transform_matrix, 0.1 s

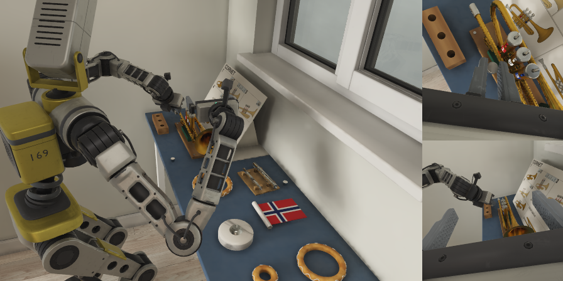R 397 -206 348, 42 91 -7, 91 -42 2, 110. L 508 134 145, 57 33 -75, 50 -87 0, 16. Base. Camera -200 -924 763, 56 65 -52, 77 -64 2
right matrix: 0.012 0.909 0.418 0.397 0.075 -0.417 0.906 -0.206 0.997 0.020 -0.074 0.348; gripper: 0.110
left matrix: 0.655 0.499 0.567 0.508 0.375 -0.866 0.329 0.134 0.656 -0.003 -0.755 0.145; gripper: 0.016
base: 0.000 0.000 0.000

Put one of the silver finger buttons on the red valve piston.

right matrix: 0.012 0.909 0.417 0.398 0.075 -0.417 0.906 -0.206 0.997 0.021 -0.074 0.348
left matrix: 0.624 0.566 0.539 0.547 0.426 -0.824 0.373 0.135 0.656 -0.003 -0.755 0.167; gripper: 0.000
